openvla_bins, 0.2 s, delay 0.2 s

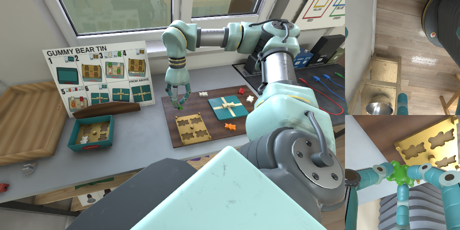R 21 -54 575, 3 80 60, 73 39 -57, 24, tips 0 -22 146, 13 8 144, -19 12 146. L -463 366 160, 0 64 77, 58 -63 52, 142, tips 0 82 147, 71 -41 147, -71 -41 147. Base. Head -37 50. Camera 526, 0 -64 -77

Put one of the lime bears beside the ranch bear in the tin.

99 135 122 140 84 104 16 128 128 128 128 128 128 128 128 128 128 128 128 128 128 128 255 128 128 128 128 128 128 128 128 128 128 128 128 128 128
